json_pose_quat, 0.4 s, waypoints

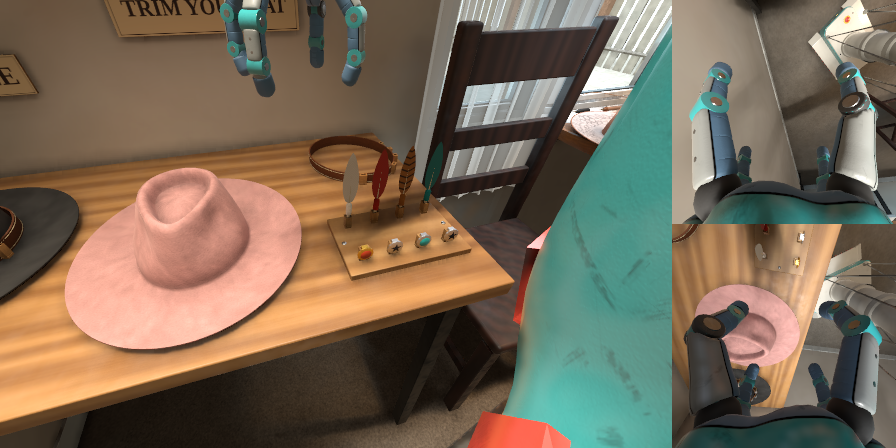R 364 -276 285, -1 1 -100, -36 93 1, 97, tips 0 -56 124, 55 0 123, 0 54 123, -55 0 123. L 362 415 415, 0 0 -100, 0 -100 0, 126, tips 0 73 123, 73 0 123, 0 -73 123, -73 0 123. Base. Head -50 40. Camera 131 -65 351, 49 -58 -65, -76 -65 0
{"right": {"position": [0.364, -0.276, 0.285], "rotation": [0.002, 0.182, -0.983, -0.005], "gripper": 0.097, "thumb": [0.000, -0.056, 0.124], "index": [0.055, 0.000, 0.123], "middle": [0.000, 0.054, 0.123], "ring": [-0.055, 0.000, 0.123]}, "left": {"position": [0.362, 0.415, 0.415], "rotation": [0.000, 1.000, 0.000, -0.001], "gripper": 0.126, "thumb": [0.000, 0.073, 0.123], "index": [0.073, 0.000, 0.123], "middle": [0.000, -0.073, 0.123], "ring": [-0.073, 0.000, 0.123]}, "base": [0.000, 0.000, 0.000], "head": [-0.864, 0.703]}

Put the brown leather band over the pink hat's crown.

{"right": {"position": [0.368, -0.413, 0.244], "rotation": [0.004, 0.267, -0.964, -0.003], "gripper": 0.098, "thumb": [0.000, -0.056, 0.123], "index": [0.056, 0.000, 0.123], "middle": [0.000, 0.055, 0.123], "ring": [-0.056, 0.000, 0.123]}, "left": {"rotation": [0.000, 1.000, 0.000, 0.000]}, "head": [-0.863, 0.703]}
